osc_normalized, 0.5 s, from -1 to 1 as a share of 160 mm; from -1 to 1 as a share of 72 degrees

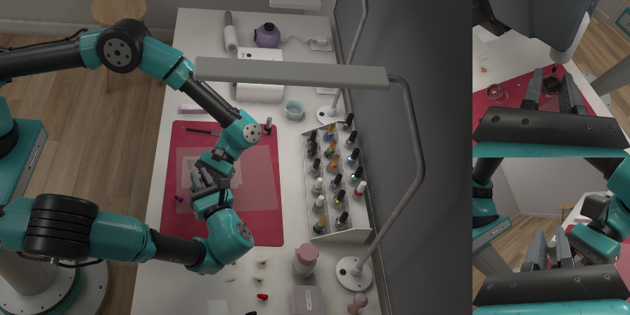R 666 -17 211, -50 87 4, 87 50 1, 16. L 667 -3 119, -47 -80 -37, -86 50 0, 27. Camera 742 -639 1136, 1 60 -80, 100 6 6

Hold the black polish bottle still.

[-0.003, 0.033, -0.113, 0.000, 0.000, 0.000, 0.99, -0.003, -0.001, 0.000, 0.000, 0.000, 0.000, 1.00]
